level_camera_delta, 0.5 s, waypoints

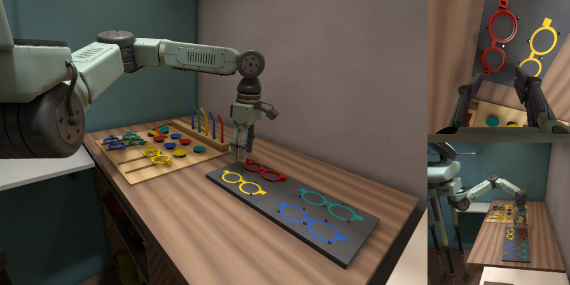R 98 269 605, 0 100 1, -55 1 -84, 64. Base. Camera 1135, 1 37 93, 100 -3 0

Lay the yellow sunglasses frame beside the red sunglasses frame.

R312476545499501500500 B500500500
